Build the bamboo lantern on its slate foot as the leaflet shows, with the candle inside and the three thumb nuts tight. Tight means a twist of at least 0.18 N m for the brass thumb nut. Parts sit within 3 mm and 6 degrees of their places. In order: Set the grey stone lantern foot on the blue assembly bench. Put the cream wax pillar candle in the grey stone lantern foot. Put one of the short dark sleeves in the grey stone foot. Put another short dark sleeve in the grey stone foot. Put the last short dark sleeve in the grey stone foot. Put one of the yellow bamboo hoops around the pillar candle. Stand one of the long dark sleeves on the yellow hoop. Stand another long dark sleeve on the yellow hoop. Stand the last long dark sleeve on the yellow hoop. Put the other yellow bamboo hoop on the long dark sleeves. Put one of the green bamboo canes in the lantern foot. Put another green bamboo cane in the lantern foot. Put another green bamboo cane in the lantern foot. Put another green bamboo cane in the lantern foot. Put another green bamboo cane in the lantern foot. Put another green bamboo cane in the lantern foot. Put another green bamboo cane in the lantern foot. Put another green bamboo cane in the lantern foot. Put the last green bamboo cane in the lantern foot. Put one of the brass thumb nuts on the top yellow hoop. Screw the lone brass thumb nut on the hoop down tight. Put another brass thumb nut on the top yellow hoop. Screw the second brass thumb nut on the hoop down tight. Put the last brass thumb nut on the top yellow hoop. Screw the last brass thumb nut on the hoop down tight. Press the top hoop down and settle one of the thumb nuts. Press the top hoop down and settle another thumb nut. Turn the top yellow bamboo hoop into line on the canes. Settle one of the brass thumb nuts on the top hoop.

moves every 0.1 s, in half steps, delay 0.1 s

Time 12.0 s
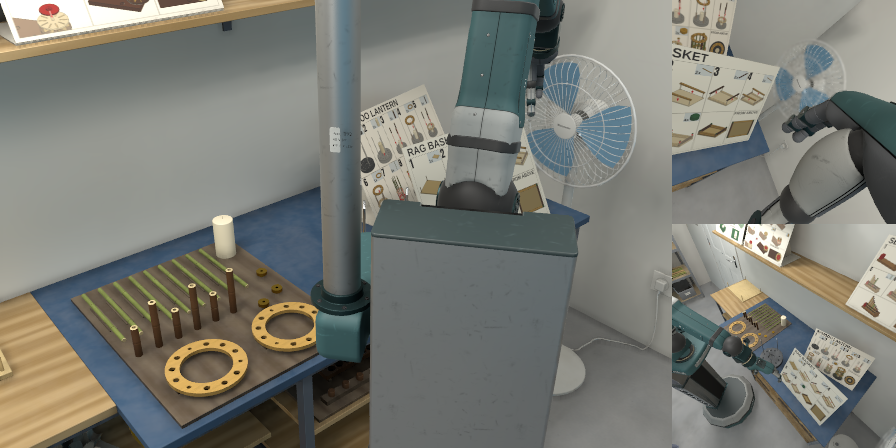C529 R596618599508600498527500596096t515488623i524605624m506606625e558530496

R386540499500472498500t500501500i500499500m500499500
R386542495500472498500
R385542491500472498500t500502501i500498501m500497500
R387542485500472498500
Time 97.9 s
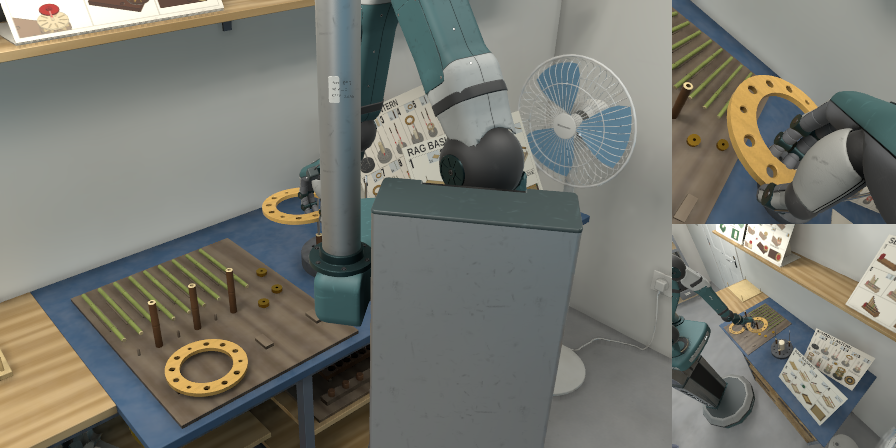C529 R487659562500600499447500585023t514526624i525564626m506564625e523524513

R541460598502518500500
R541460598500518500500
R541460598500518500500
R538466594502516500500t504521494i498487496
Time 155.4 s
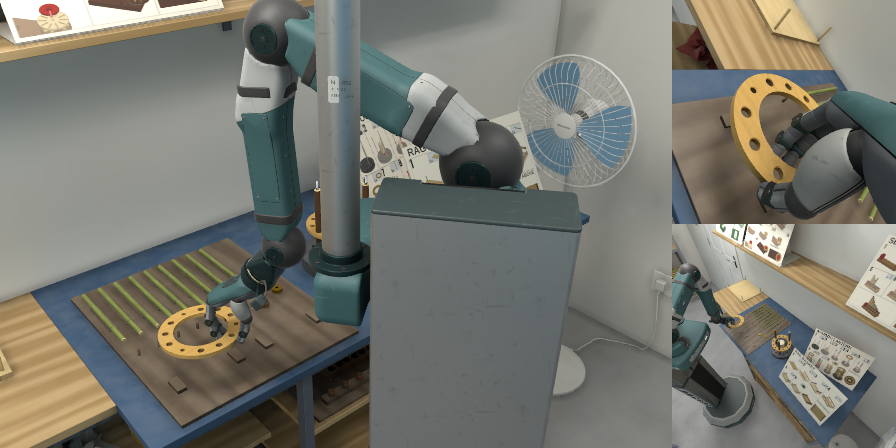C529 R447693508500600500407500536023t515528624i524566626m507566625e478556500

R502384498
R500384500
R498382500
R500384500
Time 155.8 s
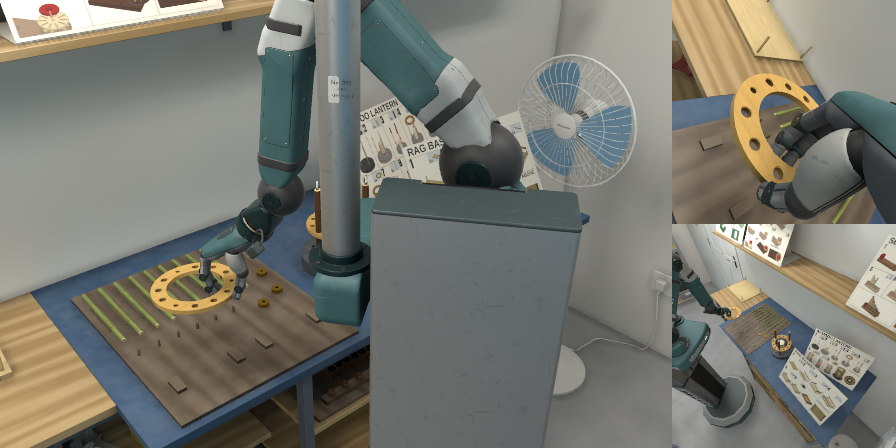C529 R447669508500600500407500536023t515528624i524566626m507566625e494533494

R500392500
R500404500
R500428500
R498452500
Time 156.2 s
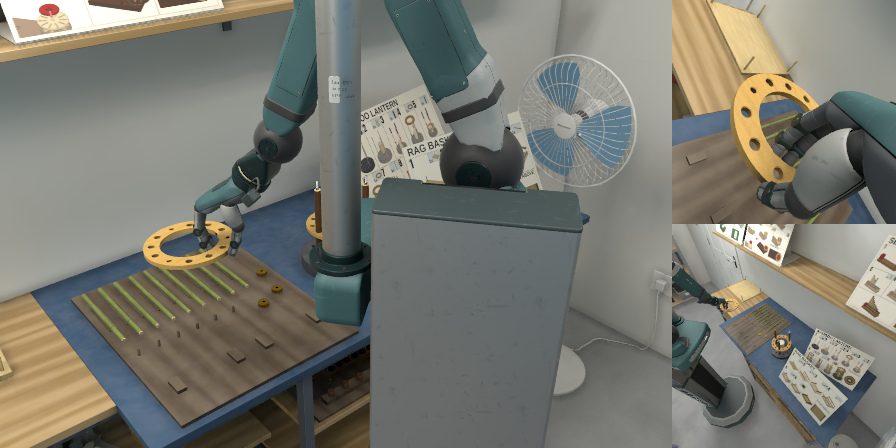C529 R447647508500600500407500536023t515528624i524566626m507566625e514518486

R498476500
hold
hold
Rt500518495
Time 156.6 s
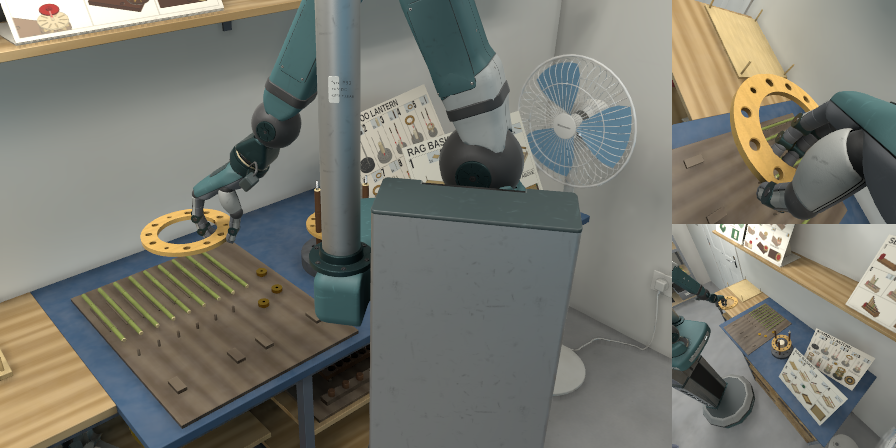C529 R447643508501600500407501536023t515528624i524566626m507566625e520516484

hold
B500500493
B500500482
B500500468
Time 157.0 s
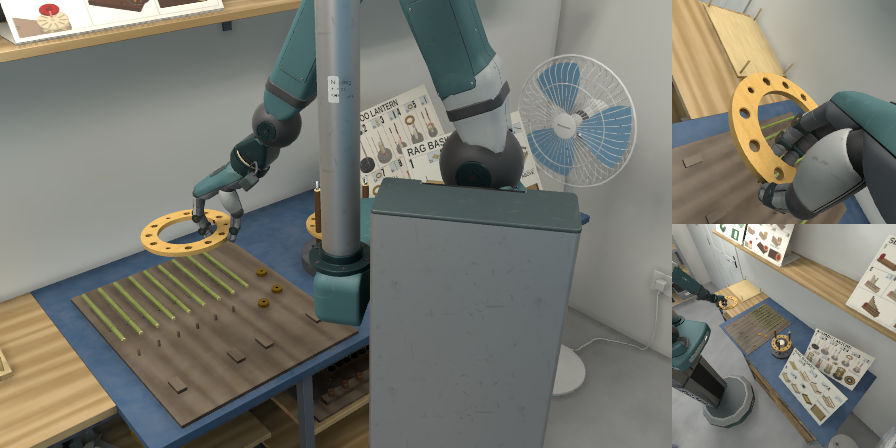C529 R448643509501600500407501537023t513528624i524565626m507566626e520516484

R502498502 B500500456
R502498502 B500500445
R502500502 B500500436
Rt503518495m499490496 B500500429
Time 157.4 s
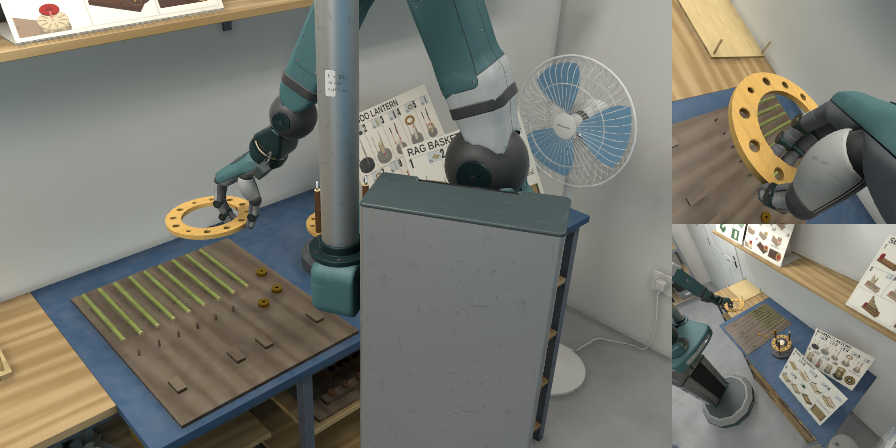C529 R456642522501600500413501550023t513528624i524565626m507566626e523516487

R502500500500500502500 B500500424
B500500422
R500498500 B500500422
B500500426
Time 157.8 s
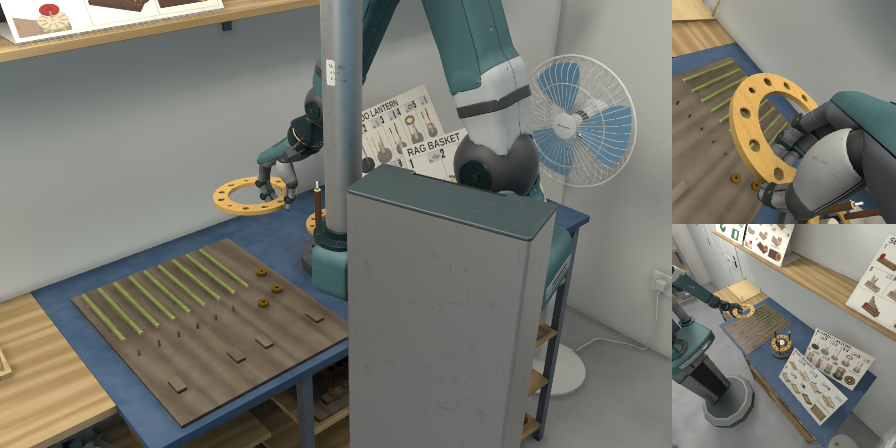C529 R472643540500600500427500568023t514528624i524565626m506566625e530516491

B500500430
B500500437
B500500447
B500500458
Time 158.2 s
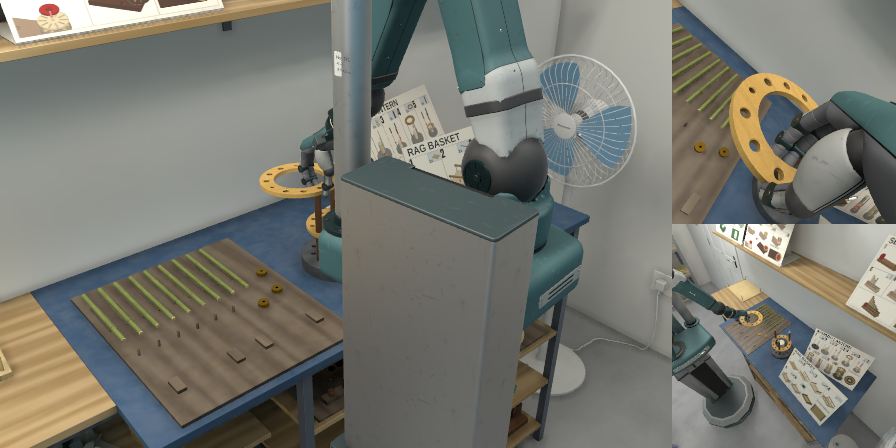C529 R490642553500600500442500581023t514528624i524565626m506566625e537516493

B500500470
B500500483
R498500498 B503500494
B512500500
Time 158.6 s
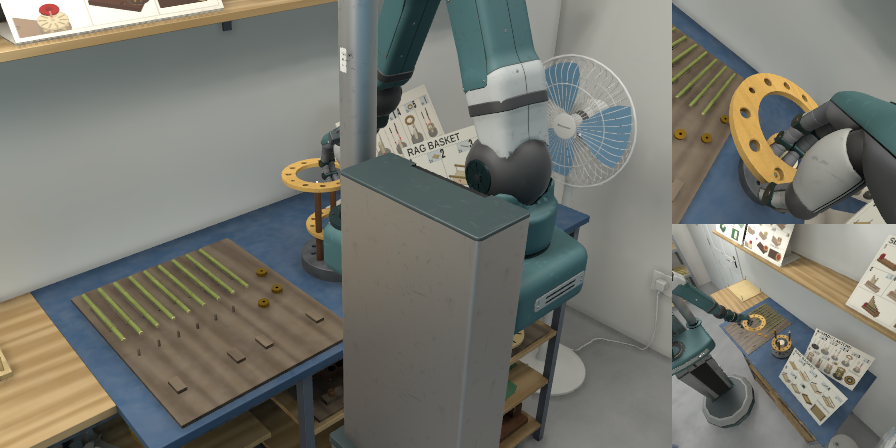C529 R497642557500600500448500586023t514528624i524565626m506566625e540516494

B525500501
B539500501
B550500500
B557500500
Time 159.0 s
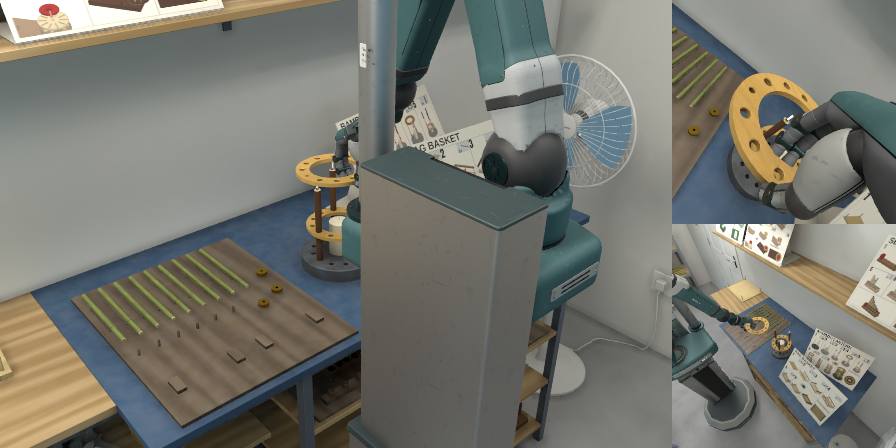C529 R506643565500600500448500585023t514528624i524565626m506566625e548516500

B562500500
B562500500
B558500499
B552500499
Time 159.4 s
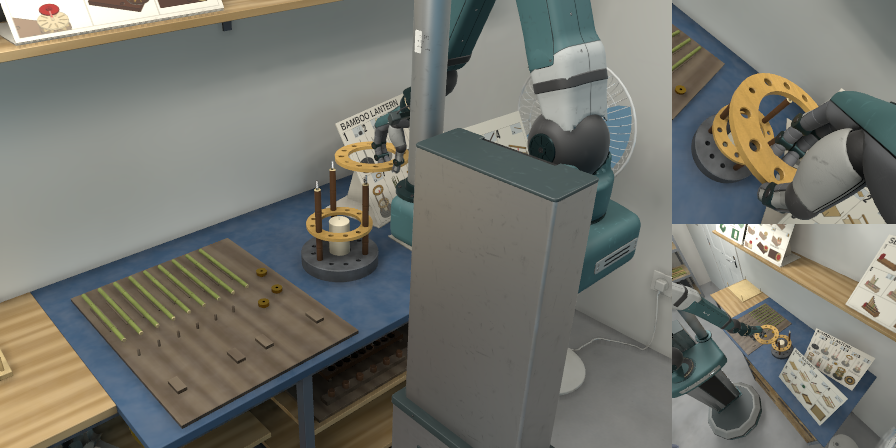C529 R526643582500600500448500585023t514528624i524565626m506566625e567516516

B542500500
B530500500
B516500500
hold
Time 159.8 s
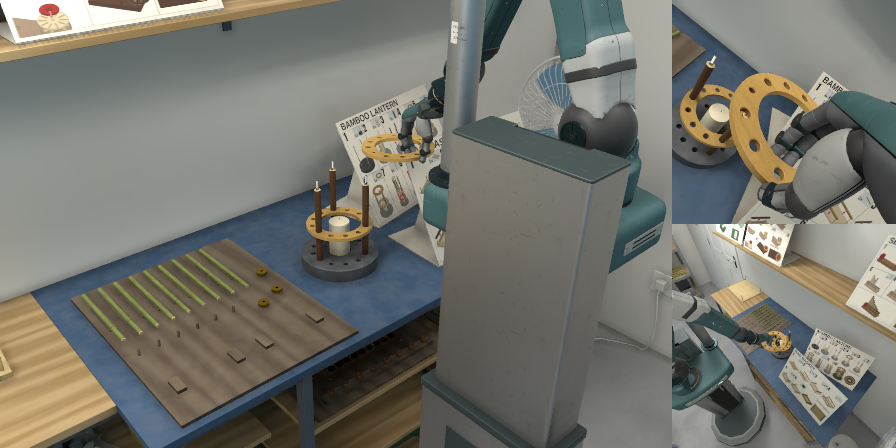C529 R539643592500600500448500585023t514528624i524565626m506566625e581516528

hold
hold
hold
R500500502
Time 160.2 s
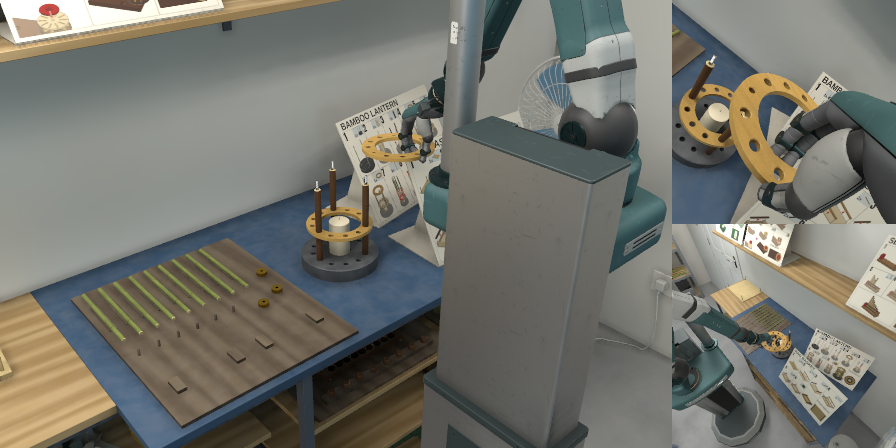C529 R539643592500600500448500585023t514528624i524565626m506566625e582516529

R484504505500496500500
R467508512500494500500
R449512522502490500500
R433516529502488500500
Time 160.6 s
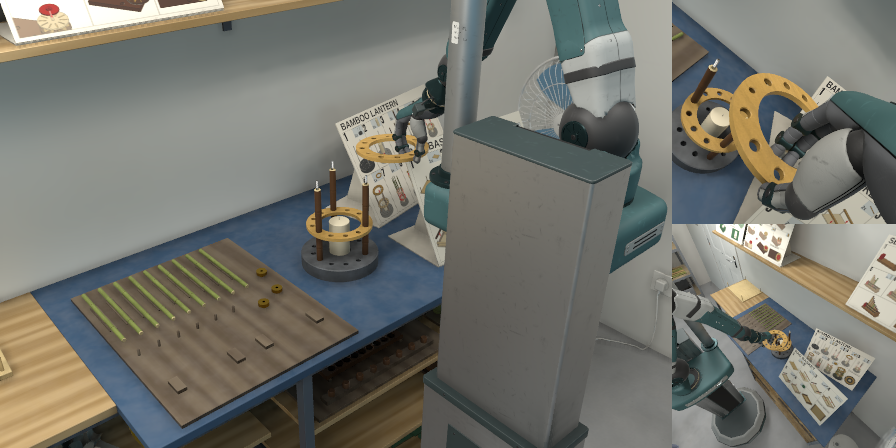C529 R534644594500600500446500584023t514528624i524565626m506566625e580517531

R420520534500486500500
R412522534500486500500
R413522532502488500500
R425520528502490500500
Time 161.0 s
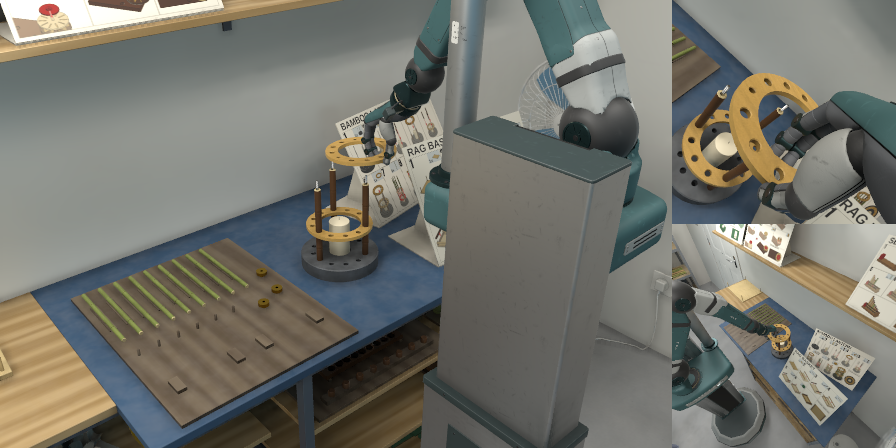C529 R518648601501600500438501578023t514528624i524565626m506566625e571523539

R447522519502492500500
R468522510
R486516503
hold
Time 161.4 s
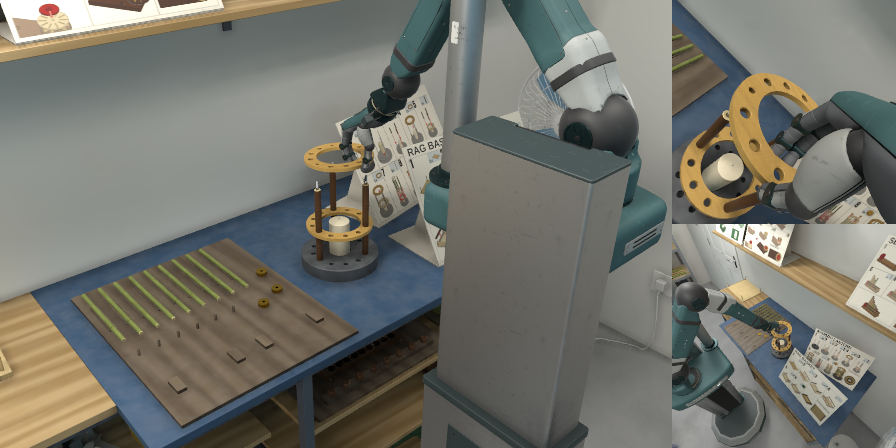C529 R508653605502600501434501575023t514528624i524565626m506566625e563529544

R500500498
hold
hold
hold
R500510502500502502500t504518495
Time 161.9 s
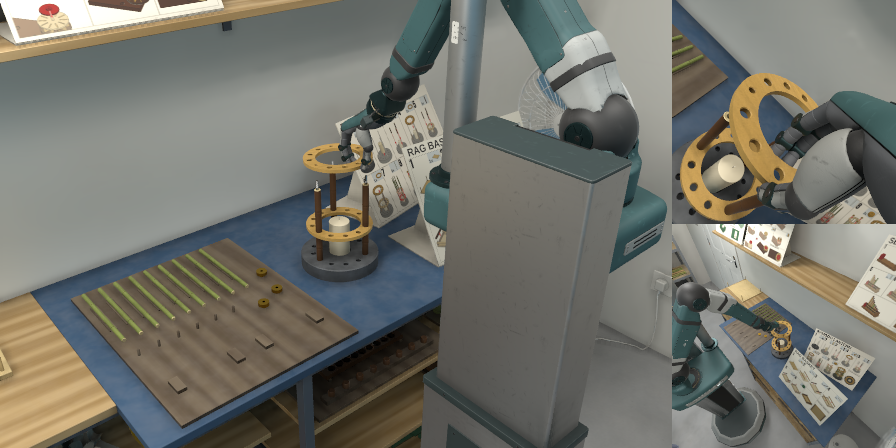C529 R507653605501600501434500575023t514528624i524565626m506566625e563530545

R500522502498504502500
R500524502
R502518500
R502510498
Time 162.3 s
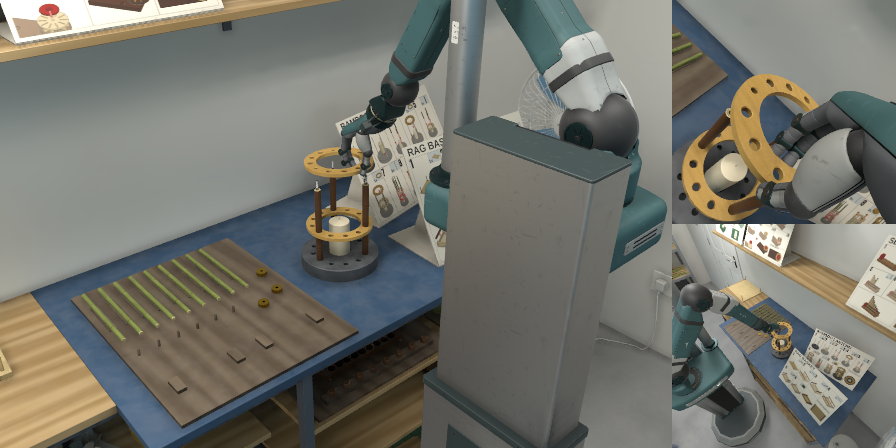C529 R507657605501600500435500576023t516527624i524565626m506566625e561532547

hold
hold
Rt501518495
hold
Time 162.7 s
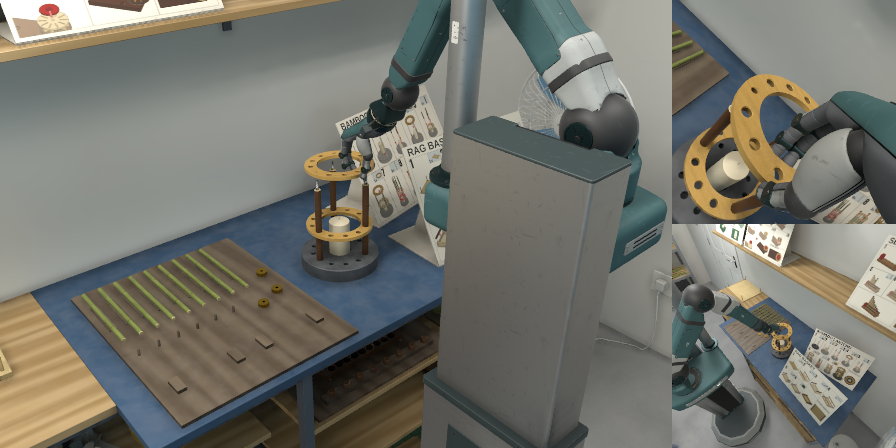C529 R507658605500600500435500576023t516527624i524565626m506566625e561533547

R500502500
R500508500500502502500
R500510500
R502510500
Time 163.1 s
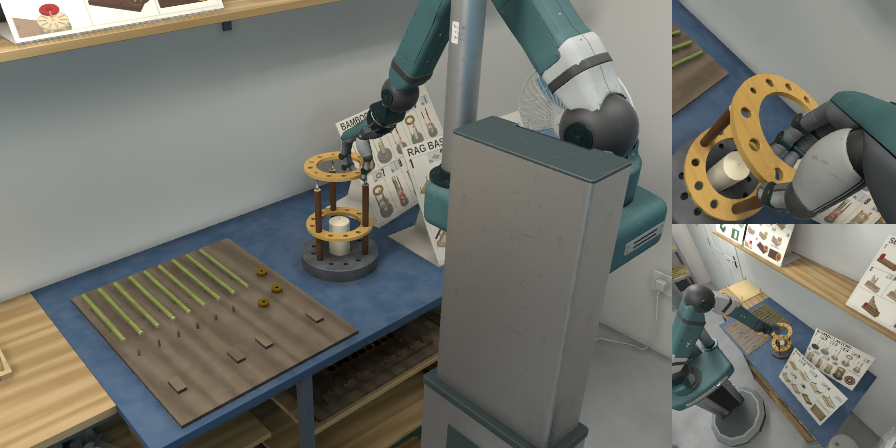C529 R507659605500600500436500577023t515527624i524565626m506566625e560533548

R502510500
R500510500
R500510500
R500510500
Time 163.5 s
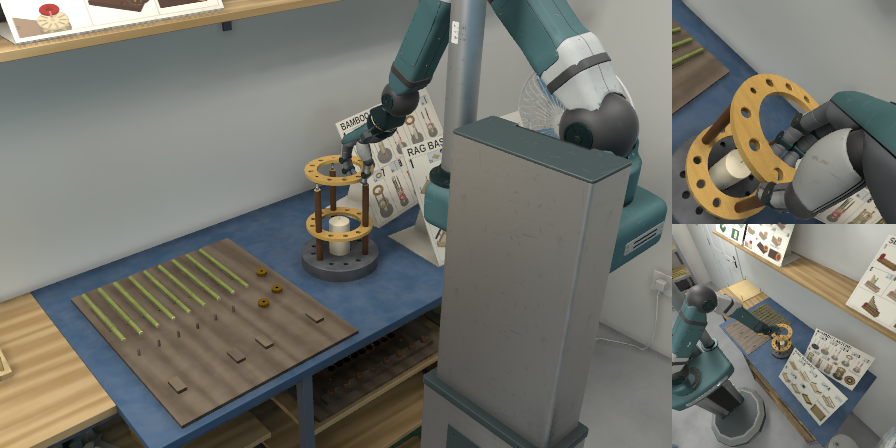C529 R507662605500600500436500577023t515527624i524565626m506566625e560535549

R500510500
R500510498
R500512498
R502510500
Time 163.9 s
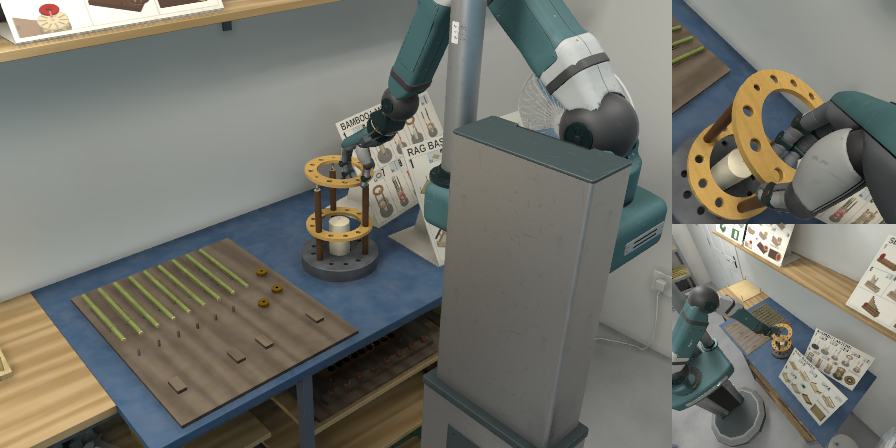C529 R507664605500600500436500577023t515527624i524565625m506565625e559536550

R500506500
hold
hold
hold
R502506500
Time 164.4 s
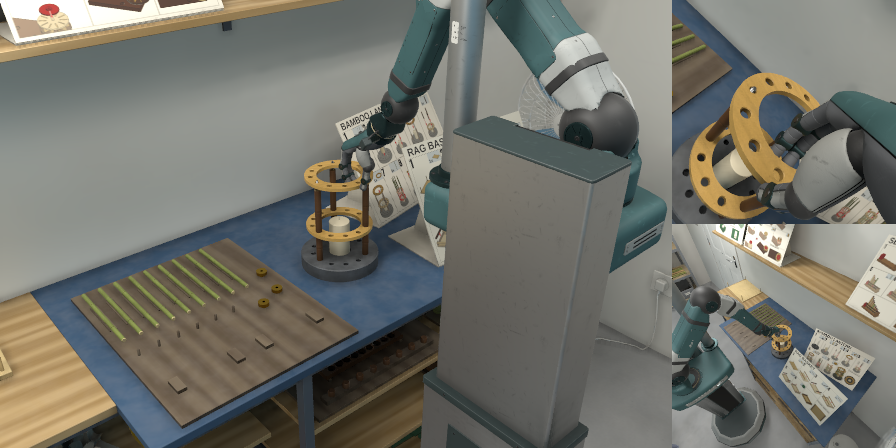C529 R507665605500600500436500577023t515527624i524565625m506566625e558537551

R502512500
hold
R500502500
hold
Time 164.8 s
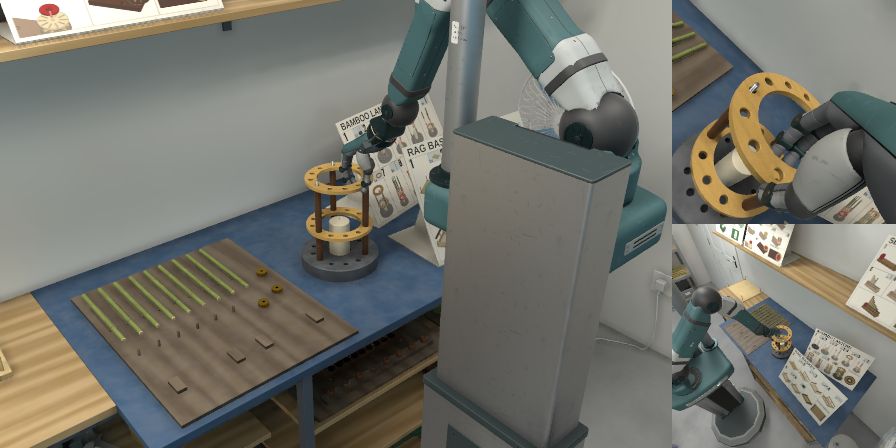C529 R507667605500600500436500577023t515527624i524565625m506566625e557538551

hold
Rt500510498i499496499m500495499
Rt500501500i500499500m500499500
Rt500498500i500502500m500502500
Rt500496500i500504500m500504500
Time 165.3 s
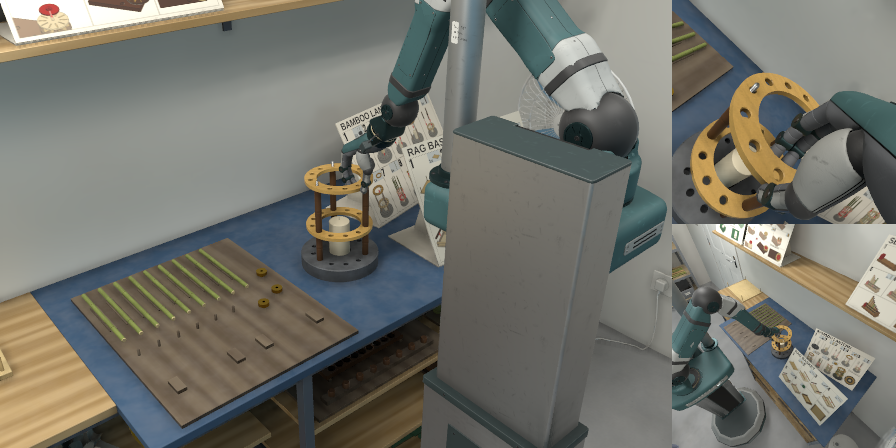C529 R507667605500600500436500577024t514526624i524565626m507566626e557538551

Rt501494500i500508500m500507500
R500500500m500506500
Rt501497500i500504500
Rm500501500
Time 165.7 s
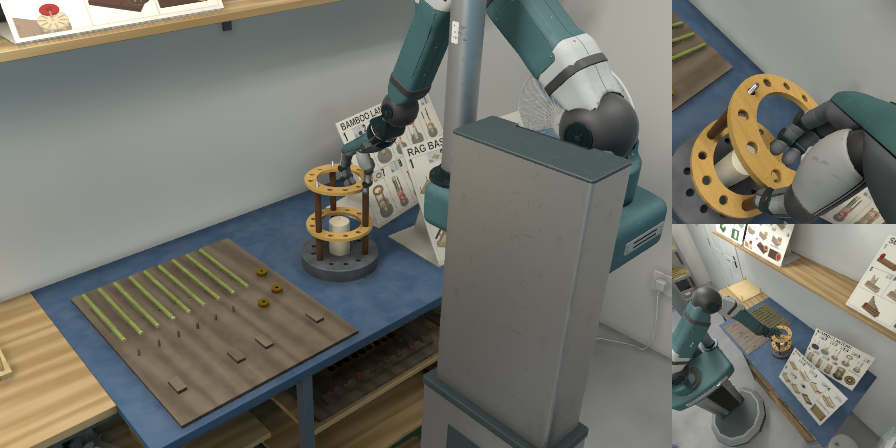C529 R507667605500600500436500577037t515521625i524572626m507572626e557538551

hold
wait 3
R500480500
R500458500
R502434500
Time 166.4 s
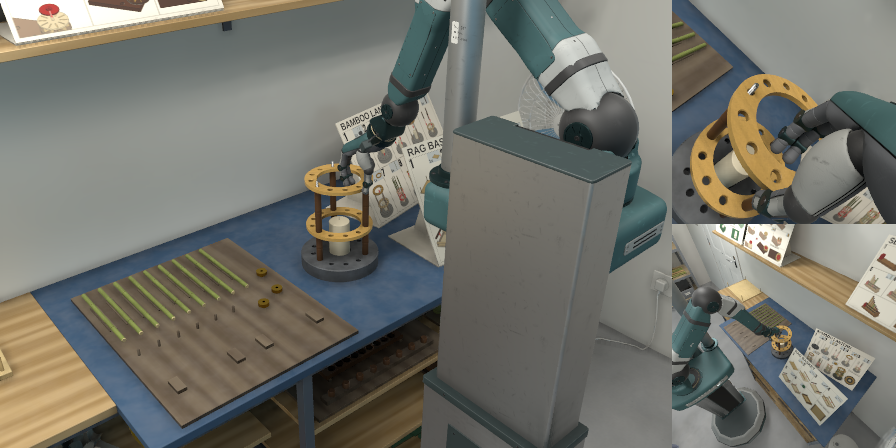C529 R507665605500600500436500577038t515520624i524573626m507574626e558537551

R502420498
R500414498t500501500
R500418500
R500434500
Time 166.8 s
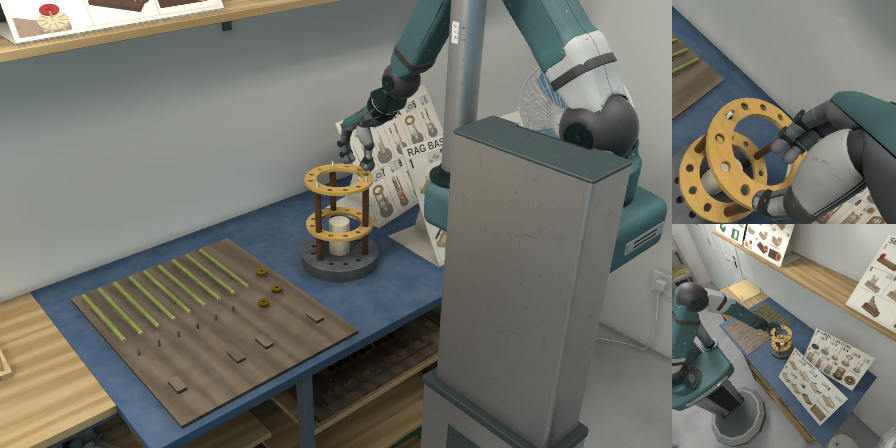C529 R507650605499600500436499577038t515520624i524573626m507574626e564528543

R500456500
R500478500
R500492502
hold
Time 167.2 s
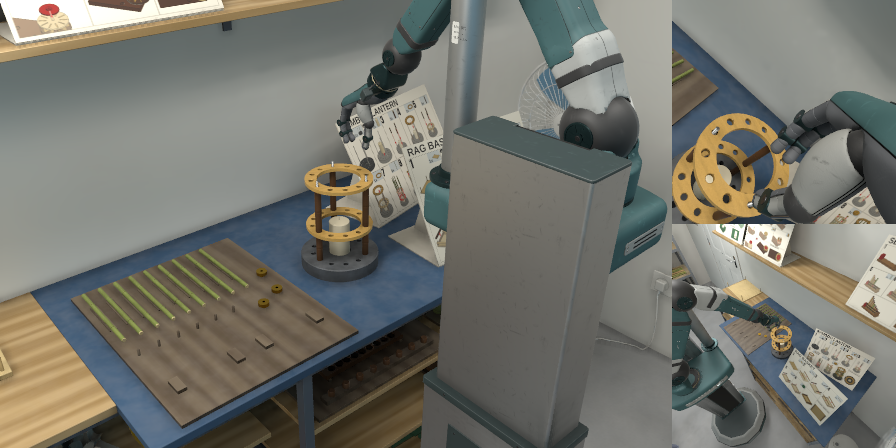C529 R507639605500600500436500577038t515521624i524573626m507574626e568524538

R500500500
B501500500
B507500500
B519500499
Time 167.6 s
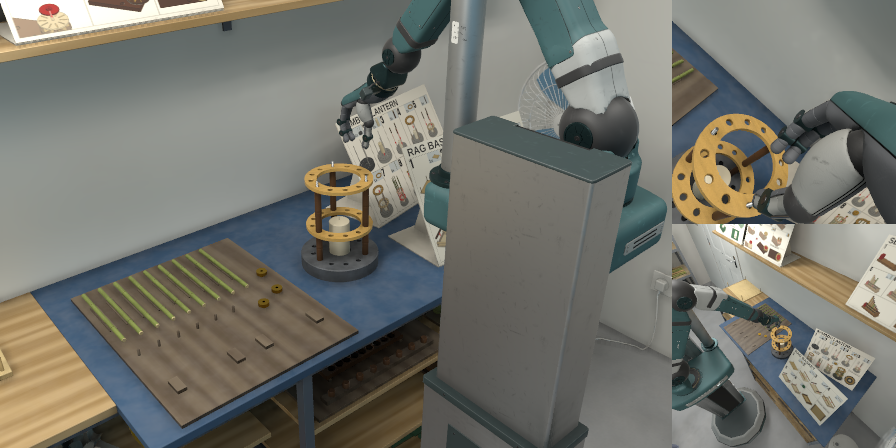C529 R507639605500600500436500577038t515521624i524573626m507574626e569524538

B532500499
B544500499
B554500499
B560500498
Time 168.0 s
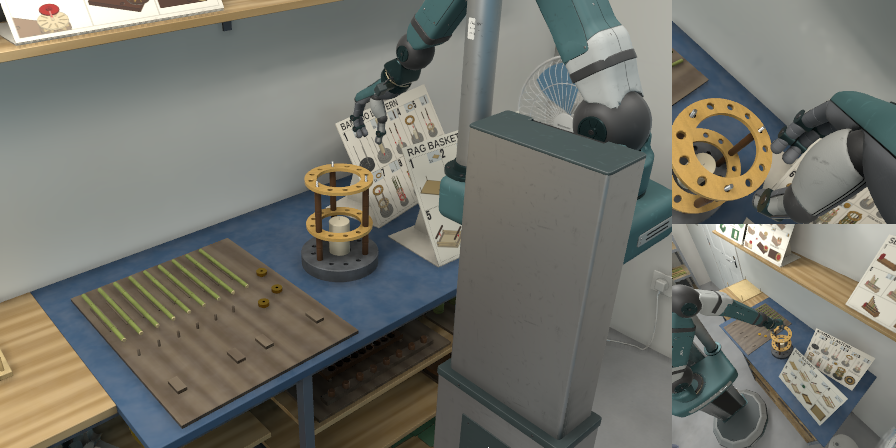C529 R517639613500600500436500577038t515521624i524573626m507574626e578524546

B563500498
B563500498
B561500498
B555500498
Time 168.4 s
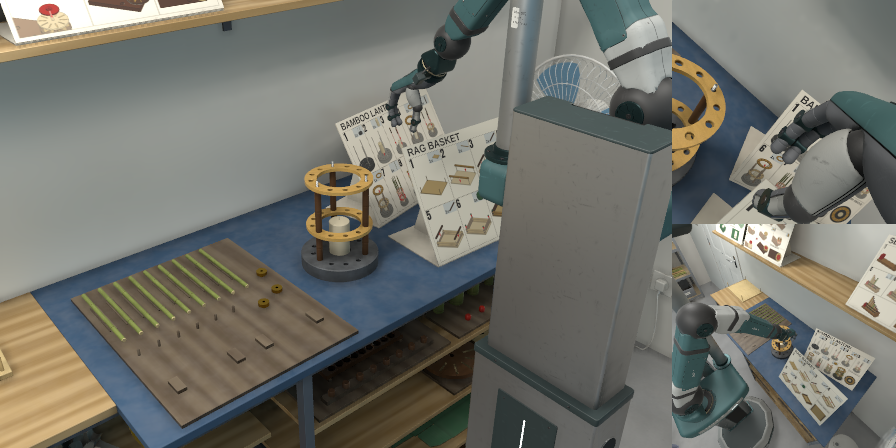C529 R538639630500600500437500577038t515521624i524573626m507574626e598524563

B545500499
B533500500
B520500500
hold
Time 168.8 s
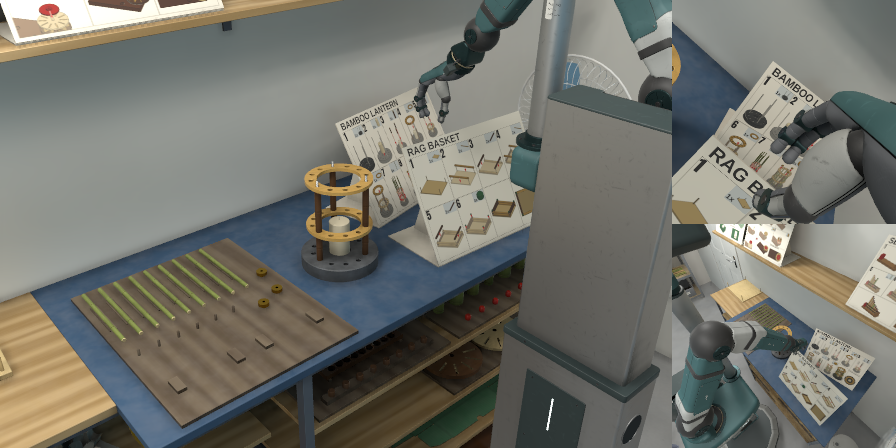C529 R554639643499600500437500577038t515521624i524573626m507574626e614524576

B501500504
B500500511
B500500519
B500500525
